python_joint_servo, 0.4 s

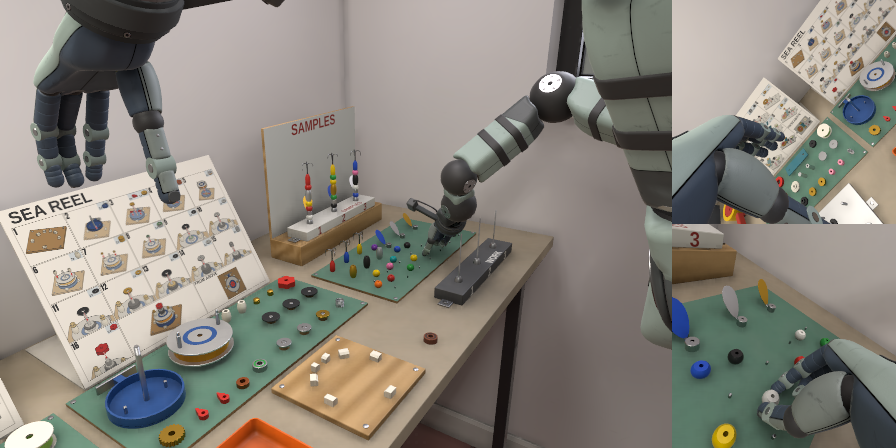R joints 108 23 36 88 62 23 64, 590 -313 798, 42 7 -90, 18 -98 1, 5, tips 13 26 104, 13 51 106, 6 36 62, -8 34 56. L joints 162 16 -65 67 -70 -45 6, 434 504 1198, -1 0 -100, -100 0 1, 81, tips 13 10 103, 18 -89 104, 3 -89 105, -11 -90 102. Torso joints 667. Base. Camera 107 697 1294, 56 -75 -36, -81 -59 -3
right.servo_j([1.881, 0.396, 0.633, 1.541, 1.088, 0.393, 1.119])
right.gripper.move(0.005)
right.move_thumb(0.013, 0.026, 0.104)
right.move_index(0.013, 0.051, 0.106)
right.move_middle(0.006, 0.036, 0.062)
right.move_ring(-0.008, 0.034, 0.056)
left.servo_j([2.825, 0.287, -1.127, 1.173, -1.217, -0.778, 0.102])
left.gripper.move(0.081)
left.move_thumb(0.013, 0.010, 0.103)
left.move_index(0.018, -0.089, 0.104)
left.move_middle(0.003, -0.089, 0.105)
left.move_ring(-0.011, -0.090, 0.102)
torso.move(0.667)
base.move(0.000, 0.000, 0.000)

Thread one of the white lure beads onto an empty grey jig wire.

right.servo_j([1.912, 0.417, 0.664, 1.594, 1.131, 0.402, 1.127])
right.gripper.move(0.000)
right.move_thumb(0.013, 0.033, 0.102)
right.move_index(0.014, 0.043, 0.103)
right.move_middle(0.006, 0.037, 0.058)
right.move_ring(-0.008, 0.034, 0.052)
left.servo_j([2.827, 0.286, -1.130, 1.176, -1.218, -0.777, 0.100])
